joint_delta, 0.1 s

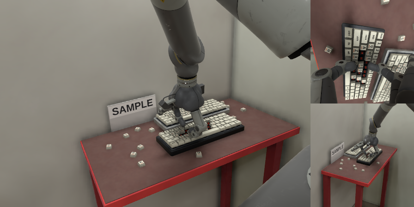R joints -21 46 -49 114 47 41 -66, 564 -187 45, 14 -11 -98, 98 -13 15, 30, tips 0 -28 158, 30 125 157, 0 25 160, -30 124 157. Torso joints 744. Camera 44 319 443, 75 -55 -38, -61 -79 -8

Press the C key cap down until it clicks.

R507506508491506498499500t500500500i500500500m500500500r500500500
